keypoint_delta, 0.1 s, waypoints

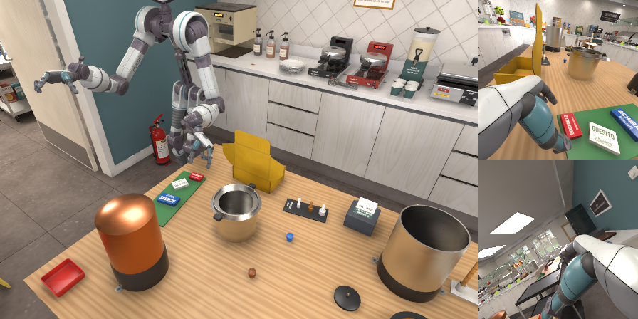R -848 522 1305, 44 27 -86, -79 -34 -51, 119, tips 21 -14 152, 30 130 154, 6 130 155. L -214 922 1265, -25 78 -58, -91 1 41, 58, tips 21 -5 153, 21 -112 155, 9 -54 93. Base. Camera 1000, 0 58 82, 100 0 0

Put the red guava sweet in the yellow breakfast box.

R500500501501501500501501499t500500500i500500500m500500500 L492521479503499499495500502t500500500i500500500m500500500 B500500500
